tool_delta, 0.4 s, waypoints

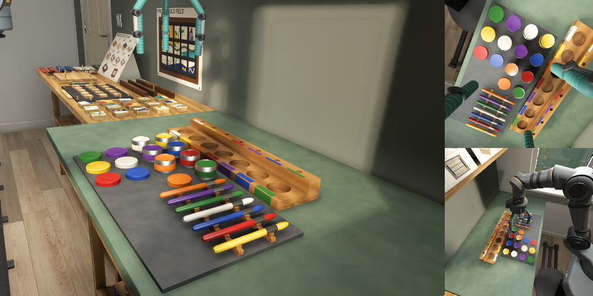R -120 70 809, 0 100 0, -23 0 97, 128. Base. Camera 1158, 2 34 94, 100 -5 0

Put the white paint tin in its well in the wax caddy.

R500501500500500500500 B529417587
